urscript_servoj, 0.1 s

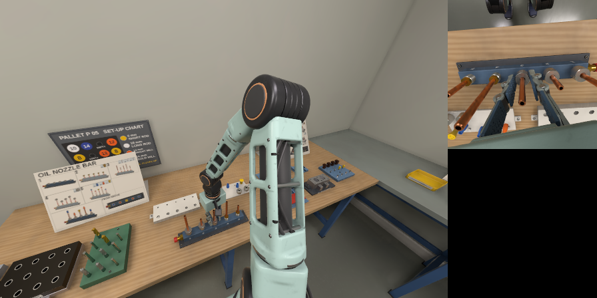R joints 28 31 31 130 -35 28 -160, 393 -6 77, 0 0 -100, -19 98 0, 30. Torso joints 404. Base. Camera 2 102 740, 77 -31 -55, -37 -93 0
servoj([0.4972, 0.5325, 0.5441, 2.2679, -0.6098, 0.4800, -2.7958])
rq_move(199)
set_torso([0.404])
set_base([0.000, 0.000, 0.0000])

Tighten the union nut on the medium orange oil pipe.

servoj([0.4924, 0.5310, 0.5386, 2.2679, -0.6040, 0.4785, -2.7787])
rq_move(252)
